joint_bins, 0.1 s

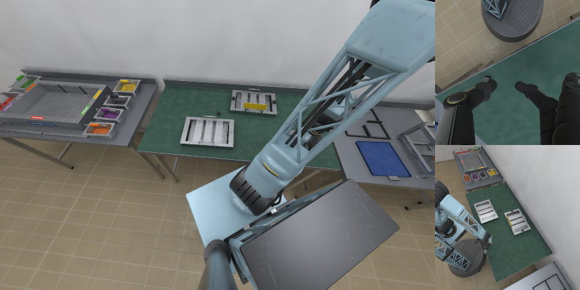R joints 76 16 0 140 1 24 -104, 161 -393 126, 1 1 -100, 89 45 1, 37, tips 0 -34 175, 30 118 163, 0 26 177, -30 121 161. Torso joints 551. Base. Camera 0 173 837, 46 -23 -86, -44 -90 0

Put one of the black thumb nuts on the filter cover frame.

136 136 129 124 126 125 116 71 128 128 128 128 128 128 128 128 128 128 128 128 128 128 128 128
